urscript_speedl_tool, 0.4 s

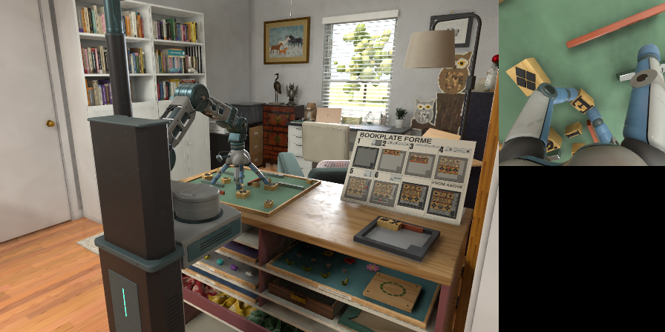R -47 469 1447, 3 100 -1, 15 0 99, 30, tips 0 -23 157, 118 0 143, 0 26 157, -118 0 143. Base. Camera 500, 0 26 97, 100 1 0

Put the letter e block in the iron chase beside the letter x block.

speedl(in_tool([0.000, 0.000, -0.005, 0.00, 0.00, 0.00]), a=5)
rq_move(231)
set_thumb([0.000, 0.000, 0.000])
set_index([-0.024, 0.000, 0.017])
set_middle([0.000, 0.000, 0.000])
set_ring([0.022, 0.000, 0.015])
set_base([0.000, 0.000, 0.000])
